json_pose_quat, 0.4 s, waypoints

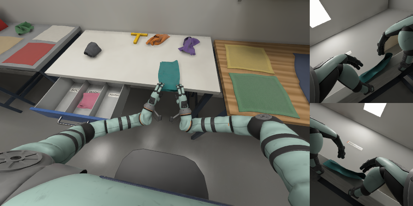R 533 -36 813, 90 37 -24, 26 0 97, 60, tips 13 3 104, 17 75 105, 3 75 105. L 532 50 812, 90 -37 -24, -26 0 -97, 59, tips 13 -5 104, 18 -76 106, 3 -75 105. Base. Head 10 50. Camera 156 13 1306, 49 11 -87, 17 -98 -3
{"right": {"position": [0.533, -0.036, 0.813], "rotation": [0.316, 0.468, 0.632, 0.530], "gripper": 0.060, "thumb": [0.013, 0.003, 0.104], "index": [0.017, 0.075, 0.105], "middle": [0.003, 0.075, 0.105]}, "left": {"position": [0.532, 0.050, 0.812], "rotation": [0.317, -0.469, 0.632, -0.529], "gripper": 0.059, "thumb": [0.013, -0.005, 0.104], "index": [0.018, -0.076, 0.106], "middle": [0.003, -0.075, 0.105]}, "base": [0.000, 0.000, 0.000], "head": [0.174, 0.872]}

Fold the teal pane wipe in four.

{"right": {"position": [0.547, -0.033, 0.812], "rotation": [0.315, 0.469, 0.633, 0.529], "gripper": 0.056, "thumb": [0.013, 0.005, 0.104], "index": [0.017, 0.074, 0.105], "middle": [0.003, 0.074, 0.105]}, "left": {"position": [0.546, 0.046, 0.811], "rotation": [0.316, -0.470, 0.633, -0.528], "gripper": 0.056, "thumb": [0.013, -0.006, 0.104], "index": [0.018, -0.075, 0.106], "middle": [0.004, -0.074, 0.105]}}
